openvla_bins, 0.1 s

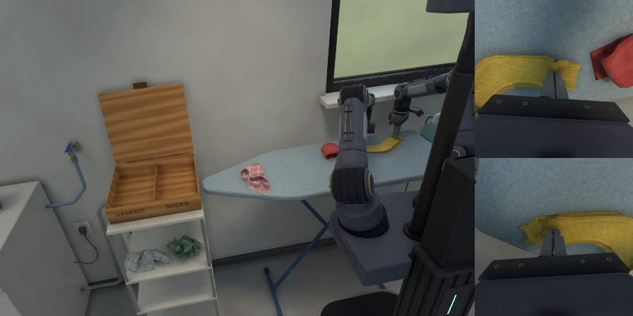R 774 -111 1648, 7 84 53, -69 43 -58, 2. L 574 -62 1597, 7 85 53, -98 -4 18, 3. Base. Camera 1745, -7 -84 -53

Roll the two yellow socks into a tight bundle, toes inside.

128 130 129 128 129 129 0 128 130 129 129 128 127 0 128 128 128
